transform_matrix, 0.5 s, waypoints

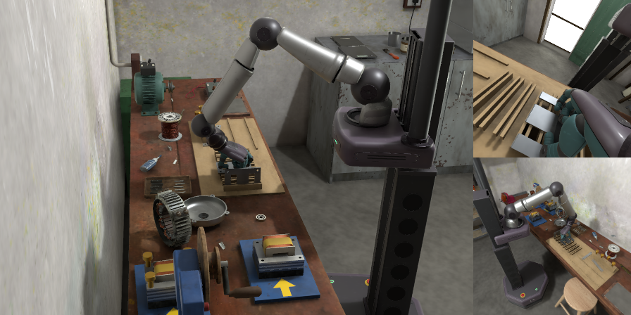R 468 -113 33, 4 -24 -97, -99 -17 0, 27, tips 16 18 106, 16 76 107, 6 44 74, -10 40 66, -22 39 60. Base. Camera 387 1650 994, 4 -89 -46, -100 -5 2
matrix: 0.164 -0.985 0.044 0.468 -0.956 -0.170 -0.239 -0.113 0.243 -0.003 -0.970 0.033; gripper: 0.027; thumb: 0.016 0.018 0.106; index: 0.016 0.076 0.107; middle: 0.006 0.044 0.074; ring: -0.010 0.040 0.066; little: -0.022 0.039 0.060
base: 0.000 0.000 0.000

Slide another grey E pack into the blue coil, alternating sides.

matrix: 0.164 -0.985 0.045 0.469 -0.956 -0.170 -0.238 -0.113 0.243 -0.004 -0.970 0.026; gripper: 0.028; little: -0.021 0.039 0.059
